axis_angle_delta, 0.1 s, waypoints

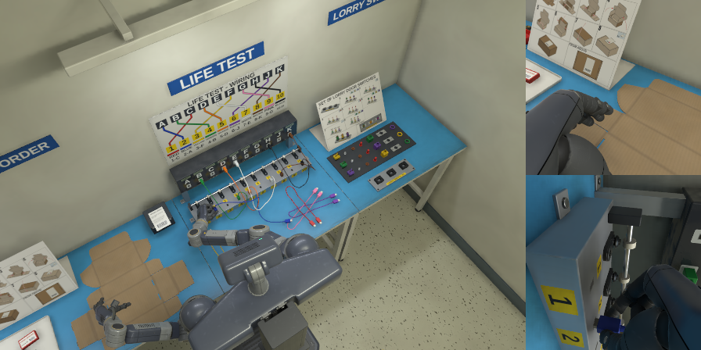R 627 -71 61, 13 -82 -56, 99 7 12, 3, tips 13 35 124, 15 61 125, 6 45 63, -10 43 56, -22 42 51. L 408 501 180, 49 -42 -77, -65 -76 0, 96, tips 15 12 123, 21 -106 124, 4 -106 125, -13 -107 122, -28 -104 102. Base. Camera -353 154 1855, 48 -25 -84, -53 -85 -5

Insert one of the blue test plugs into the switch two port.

right position: -0.8 -0.4 -2.0; rotation: 0.03 -1.00 -0.02 6.1; gripper: 0.0; thumb: 0.7 3.1 -1.4; index: 0.7 -3.2 -1.6; middle: 0.0 0.0 0.1; ring: 0.0 -0.1 0.1; little: 0.1 0.0 0.1
left position: 0.1 0.0 0.0; rotation: 0.82 -0.03 -0.57 0.4
base: 0.0 0.0 0.0
